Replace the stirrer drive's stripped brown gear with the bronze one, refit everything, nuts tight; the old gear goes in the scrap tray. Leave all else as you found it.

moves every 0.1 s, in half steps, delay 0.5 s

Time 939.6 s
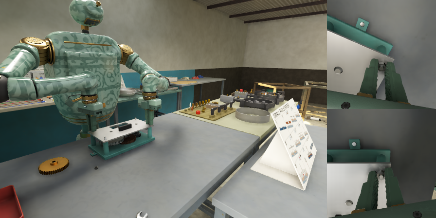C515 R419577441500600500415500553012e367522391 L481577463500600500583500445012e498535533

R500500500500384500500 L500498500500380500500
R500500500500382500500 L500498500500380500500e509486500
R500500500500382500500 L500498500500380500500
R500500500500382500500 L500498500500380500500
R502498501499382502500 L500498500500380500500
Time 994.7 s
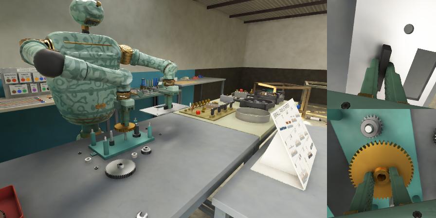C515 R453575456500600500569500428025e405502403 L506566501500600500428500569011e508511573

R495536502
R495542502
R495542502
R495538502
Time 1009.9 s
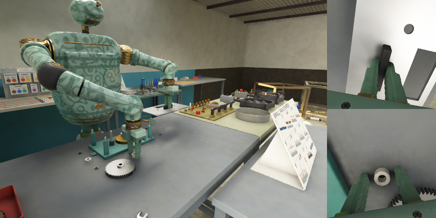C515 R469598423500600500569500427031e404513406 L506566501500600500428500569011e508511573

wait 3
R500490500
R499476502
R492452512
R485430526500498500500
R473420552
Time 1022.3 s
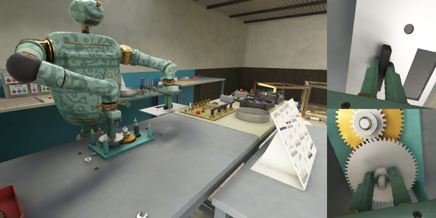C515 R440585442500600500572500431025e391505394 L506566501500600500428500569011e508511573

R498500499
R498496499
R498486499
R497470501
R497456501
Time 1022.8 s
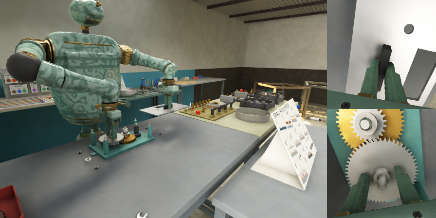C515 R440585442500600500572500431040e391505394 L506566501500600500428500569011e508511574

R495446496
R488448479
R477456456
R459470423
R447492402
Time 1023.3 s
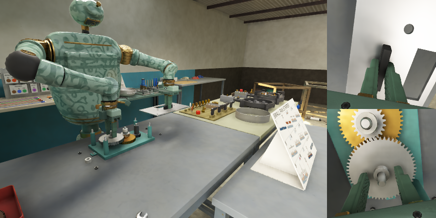C515 R440581442500600500572500431040e390502393 L506566501500600500428500569011e508511573

R445522396
R452550411
R465576435
R478582458
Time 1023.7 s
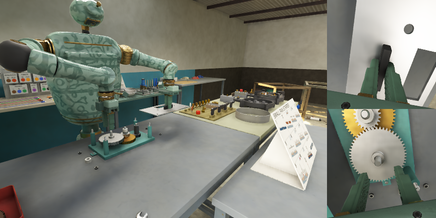C515 R435570433500600500572500431040e381495388 L506566501500600500428500569011e508511574

R488566479
R494542493
R498518499
R499504502
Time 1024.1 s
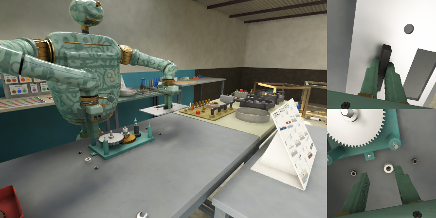C515 R426577416500600501572500431040e365498384 L506566501500600500428500569011e508511574

hold
hold
R500508500
R500518500
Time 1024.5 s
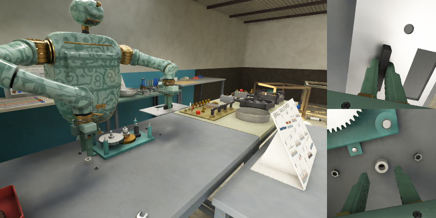C515 R424590412500600500572501431040e364503385 L506566501500600500428500569011e508511573

R499528502
R497532501
R498526499
R498518499
R500508500
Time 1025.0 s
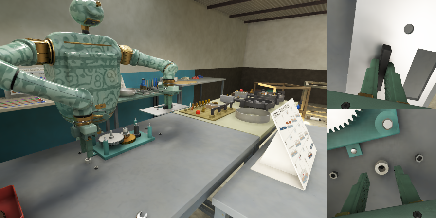C515 R424592412500600500572500431040e365504385 L506566501500600500428500569011e508511573

hold
R499500502
R499500502500500500476
hold
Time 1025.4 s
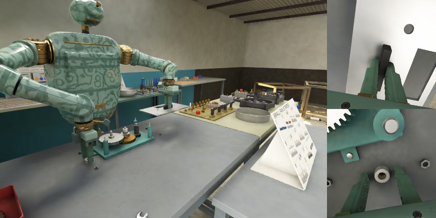C515 R424597412500600500572500431040e366507386 L506566501500600500428500569011e508511573

hold
hold
hold
R497498501500500500492
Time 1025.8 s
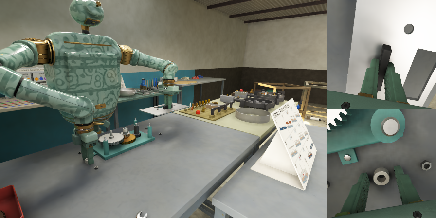C515 R424598412500600500572500431038e366508386 L506566501500600500428500569011e508511573

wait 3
R500490500
R500474500
R502444505
R505416513
R515396534
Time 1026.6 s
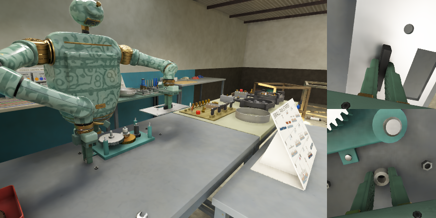C515 R424598412500600500572500431022e366508386 L506566501500600500428500569011e508511573

R527394555500500500500
R540414579
R548442598
R551480602
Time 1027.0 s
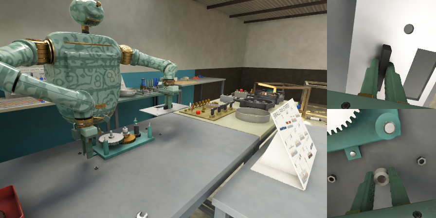C515 R425587413500600500572500431022e365502385 L506566501500600500428500569011e508511573

R545510592
R530530563
R514534531
R504522511
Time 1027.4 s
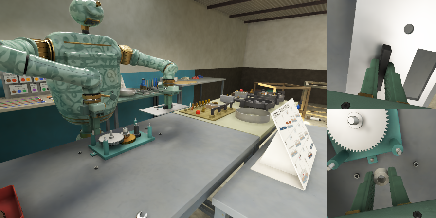C515 R432570428500600500572500431022e376495387 L506566501500600500428500569011e508511573

hold
hold
hold
R497502501
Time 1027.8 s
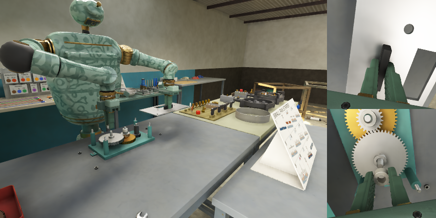C515 R439575442500600500572500431022e390499392 L506566501500600500428500570011e508511573

R499504502
R499506502
R500508500
R500510500
R497512501
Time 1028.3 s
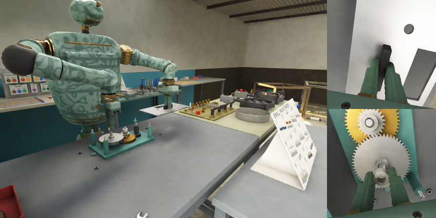C515 R440575442500600500572500431022e390500393 L506566501500600500428500569011e508511574

R497512501
R499510502
R499510502
R497512501
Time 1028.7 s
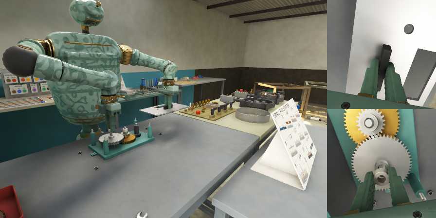C515 R440577442500600500572500431022e390501393 L506566501500600500428500569011e508511574

R497512501
R497510501
R499508502
hold
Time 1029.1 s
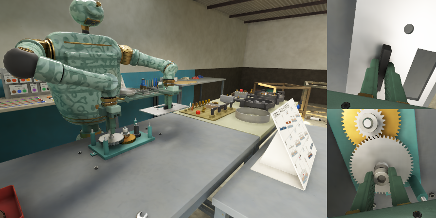C515 R440580442500600500572500431022e390503393 L506566501500600500428500569011e508511573

hold
R497500501
hold
R497500501500500500520
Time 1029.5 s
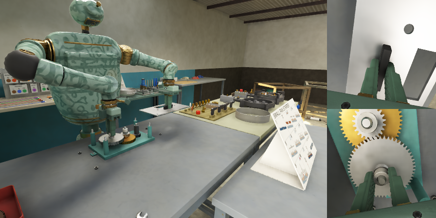C515 R440582442500600500572500431022e390504393 L506566501500600500428500569011e508511573

hold
hold
R500498500
R500488500 L494494495
R500466500 L482494482
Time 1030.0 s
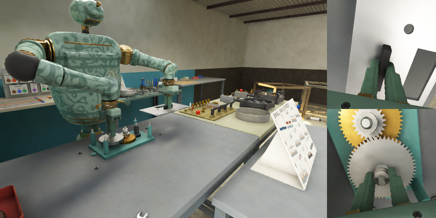C515 R440583442500600500572500431040e390504393 L506566501500600500428500569011e508511573

R497448492500500500488 L464492465
R496446471 L442492441
R495454440 L422490421
R491470398 L410490406499502502500
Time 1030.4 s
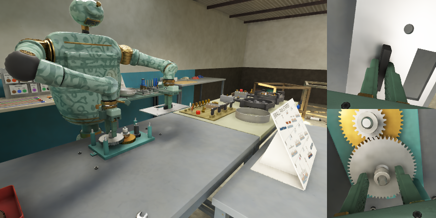C515 R440581442500600500572500431042e390504393 L505566500500600500428500569011e508511573

R488492372 L407490403
R487518365 L406494404
R489546378 L406496404
R491574403 L406498404499502502500e466510375
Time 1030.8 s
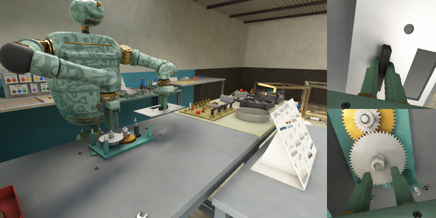C515 R439571433500600500573500431030e386497390 L492565487500600500428500569011e510513560

R494586433 L408502405
R497574465 L412510410
R498550490 L427516425
R499524502 L450522452
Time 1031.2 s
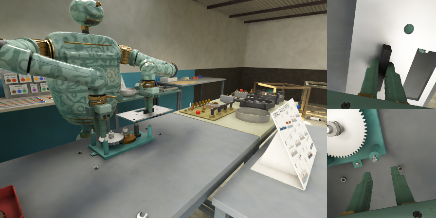C515 R437577407500600501572501431030e373496386 L473565467500600500428500570011e509514534

L474520476
L491512491
hold
hold
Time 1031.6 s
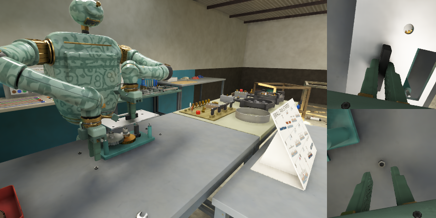C515 R436590400500600501572501431030e372504386 L457568451500600500429500570011e498516511

hold
hold
hold
L501496503
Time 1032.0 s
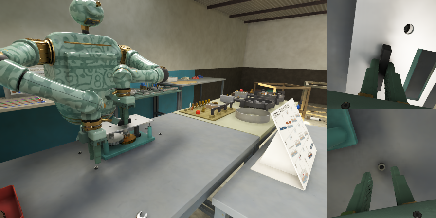C515 R436590400500600500572500431030e372504387 L454571447500600500429500570011e495519508

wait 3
L499496502
L497500501
L496504503
L496506503
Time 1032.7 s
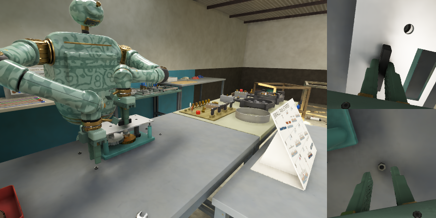C515 R436590401500600500572500431030e372504387 L454571448500600500429500570011e495519508

L499506502e495514502
L500508500e495514502
L499508502
L499508502
L499506502
L497506501
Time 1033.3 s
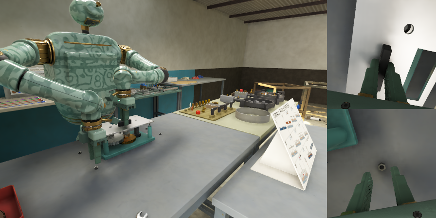C515 R436590401500600500572500431030e372504386 L454573448500600500429500570011e494521509

L497506501
L499508502
L499506502
hold
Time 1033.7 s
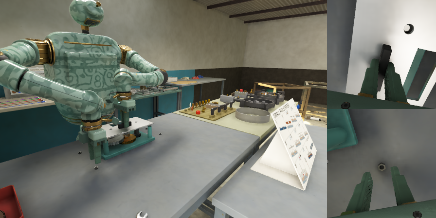C515 R436590401500600500572500431030e372504386 L454576448500600500429500570011e494523509

hold
L499502502500502500523
hold
hold
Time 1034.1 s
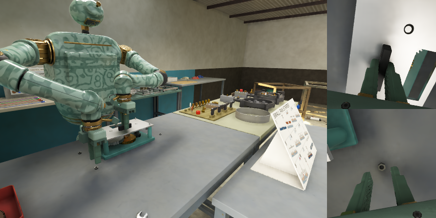C515 R436590401500600500572500431030e372504386 L454578448500600500429500570011e493524509

hold
L498498504
L498478504
L500456504500500500496
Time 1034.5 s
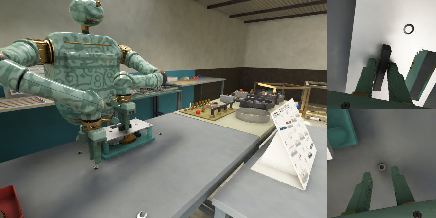C515 R436590401500600500572500431030e372504387 L454578448500600501429500571034e493524509

L506450520
L515456543
L530470581500498500500
L541486610e552494600
L546506631
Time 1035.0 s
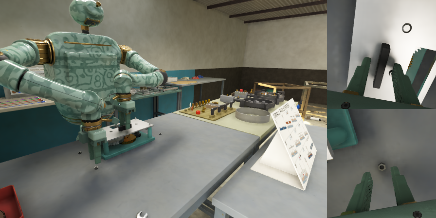C515 R436590401500600500572500431030e372504386 L454572448500600500429500571030e494521509

L546522631
L544538627
L543554620
L537572604502498501500
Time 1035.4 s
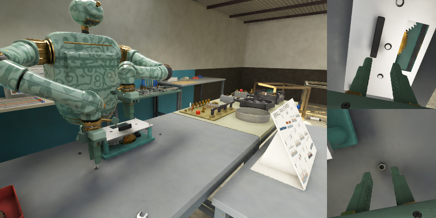C515 R436590401500600500572500431030e372504387 L461567466500600499429500570030e504516521

L529584583
L518576551501500498500
L507554523
L501528507e489518510
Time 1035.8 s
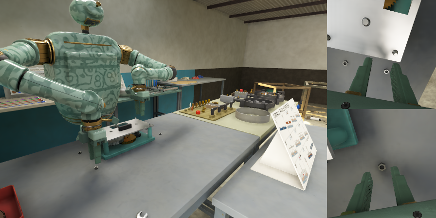C515 R436590401500600500572500431030e372504387 L471576492500600500429500570030e509520551

hold
hold
hold
hold
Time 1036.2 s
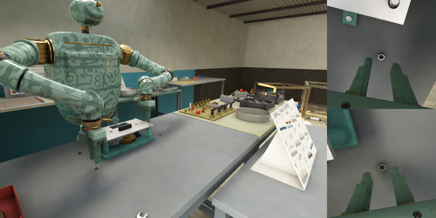C515 R436590401500600500572500431030e372504387 L474589501500600500428500570030e505525566

hold
L498500499
L499500497
hold
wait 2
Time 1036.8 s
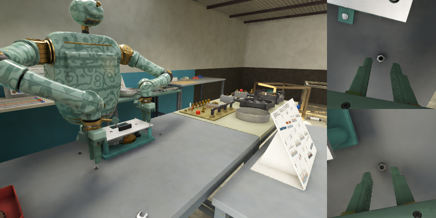C515 R436590401500600500572500431030e372504387 L474591501500600500428500570030e504526567

R500510500500504500500 L499508502500498500500
R500520500500510500500 L501518503
R500528500500514500500 L502528501500498500500
R500528500500516500500 L502532501500498500500
R500526500 L500526500
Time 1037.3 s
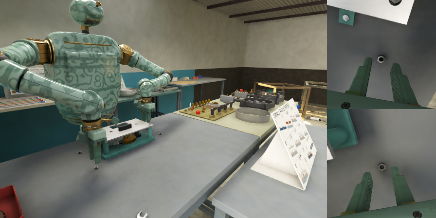C515 R436590401500600500572500431030e372504387 L474591500500600500428500570030e504527566

R500518500498504499500 L499518502
L497510501
R499502502
hold
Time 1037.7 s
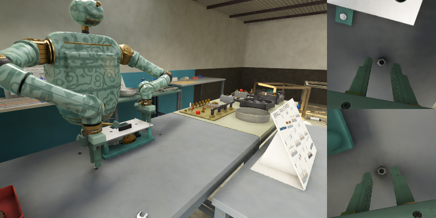C515 R436596401500600501565501424030e373508387 L474597501500600500427500568030e503529566

R500500500501500498470 L500498500500500500470
hold
R500498500500500500500
hold
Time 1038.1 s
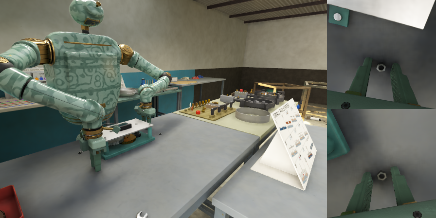C515 R436598401500600500564500424030e373509388 L474599501500600500427500568030e502530567

hold
hold
R497488501 L500488500
R499472502500496500500 L500472500500498500500
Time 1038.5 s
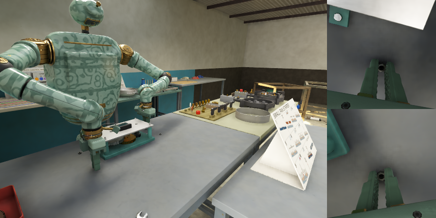C515 R436598401500600500564500424011e373509388 L474598501500600500427500568011e502530566

R501448507500482500500 L495448496500486500500
R501428516502462501500 L489428490500468500500
R505420527500432500500 L483418479500440500500
R507424537500408500500 L477420469500414500500
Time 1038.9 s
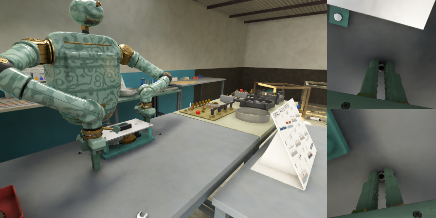C515 R436598401500600500564500424011e373509388 L474598501500600500427500568011e502530566

R506436543499394502500 L471430464502400501500
R506448543501394503500 L471446464501400503500
R508454544501392503500 L471454464499398502500
R506460543500394500500 L471462464499396502500
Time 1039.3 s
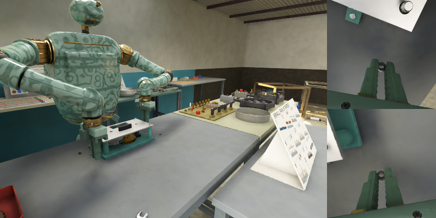C515 R437582405501600500588499452011e372500386 L472582497500600500409500542011e506525563

R507468541500394500500 L472470465500398500500
R506476538500400500500 L473480467500406500500e502478445
R505490531499422502500 L479494474499428502500
R503500521500450500500 L487504485499454502500
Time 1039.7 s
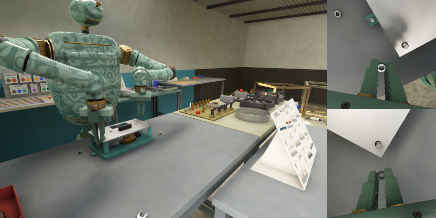C515 R439573412500600500599500517011e376490387 L467572491500600500402500481011e509518550

R502504510502476501500 L494504495500478500500
L496502498500492500500
R500500500500498500500
hold
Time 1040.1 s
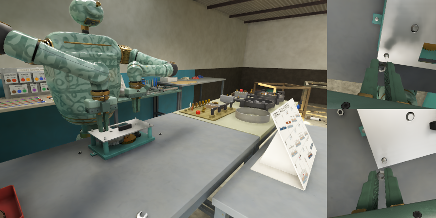C515 R440568420500600500565500576011e381484388 L461568484500600500434500425011e510513538

hold
hold
hold
L501500503
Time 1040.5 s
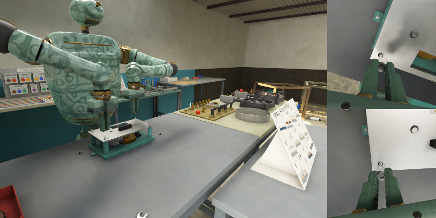C515 R440568421500600500556500583011e382484389 L460569483500600500442500419011e510513537

hold
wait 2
R497510501 L500508500
R497518501 L500518500
R496524498 L500524500
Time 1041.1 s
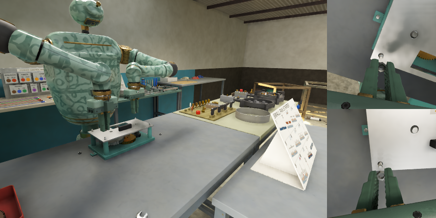C515 R440568421500600500556500583011e382484389 L461569484500600500442500419011e510513537

R496526498 L500526500
R497524501 L500522500
R499518502 L500516500
R500508500 L499508502
hold
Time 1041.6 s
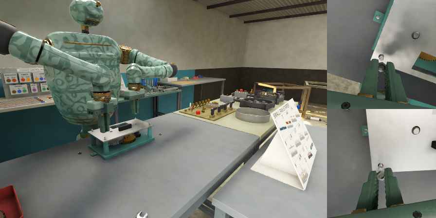C515 R440571421500600500556500583011e382486389 L461571484500600500442500419011e509515538

hold
L500500500
R500500500
R500506500 L500508500
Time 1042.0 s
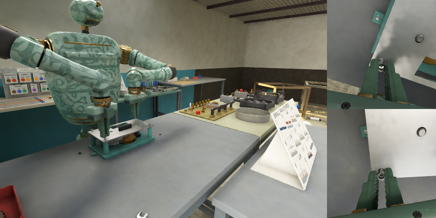C515 R440575421500600500556500583011e383488389 L461575483500600500442500419011e508518538

R499512502500508500500 L500512500500508500500
R499510502500548500500 L499510502500546500500
R499504502500590500500 L499504502500590500500e495518506
R497502501500612500500 L499504502500614500500
R497502501500618500500 L499504502500618500500
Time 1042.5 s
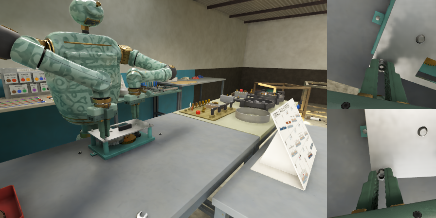C515 R440576421500600500557500582011e383488389 L461577483500600500441500419011e508518539

R497502501500620500500 L499504502500618500500
R497502501500618500500 L499504502500618500500e492520507
R497502501500618500500 L499504502500618500500
R497502501500620500500 L501504503500618500500
